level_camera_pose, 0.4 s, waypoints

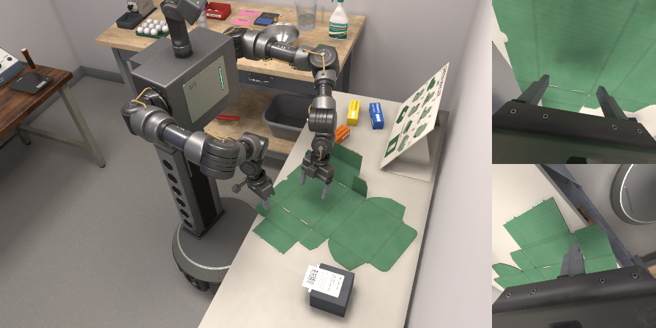R -56 1243 975, 16 97 -16, -56 22 80, 0. L 122 1206 1010, -17 97 -16, 71 1 -71, 90. Base. Camera 1292, -8 72 69, 99 11 0
R486811494516597484444522580000 L531801503483597484571501429090 B500500500

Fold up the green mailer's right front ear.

R477818490514597478446526580000 L531817503483597483571500429090
